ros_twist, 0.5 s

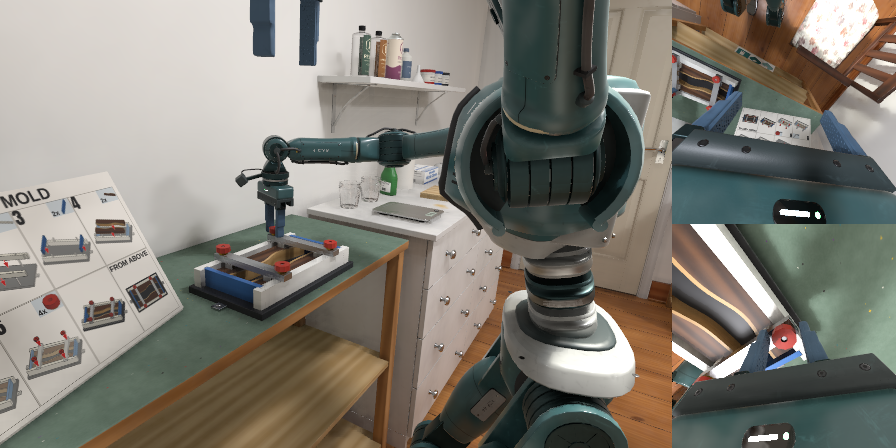R 582 -247 923, 0 0 -100, 80 -60 0, 42. L 332 252 1308, 0 0 -100, 0 100 0, 110. Base. Camera 125 728 1262, 28 -92 -28, -95 -30 4

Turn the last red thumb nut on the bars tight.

right_twist: {linear: {x: 0.001, y: 0.000, z: 0.000}, angular: {x: 0.00, y: 0.00, z: 2.15}}
right_gripper: {position: 0.042}
left_twist: {linear: {x: 0.000, y: 0.000, z: 0.000}, angular: {x: 0.00, y: 0.00, z: 0.00}}
left_gripper: {position: 0.110}
cmd_vel: {linear: {x: 0.000, y: 0.000}, angular: {z: 0.000}}
